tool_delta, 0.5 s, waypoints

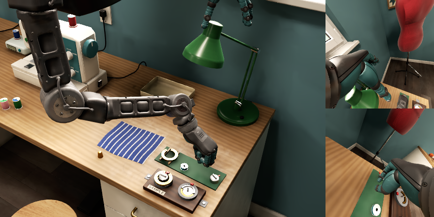R 137 872 830, 0 100 -2, 80 -1 -59, 4, tips 15 33 124, 15 60 126, 7 44 74, -10 41 66. L 167 403 881, 4 96 -27, -99 0 -15, 96, tips 15 12 123, 21 -106 124, 4 -106 125, -13 -107 122. Base. Camera 917, 0 62 79, 100 0 0

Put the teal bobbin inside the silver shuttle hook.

R492485500500500496516t500489500i500511500m500500500r500500500 B500500500
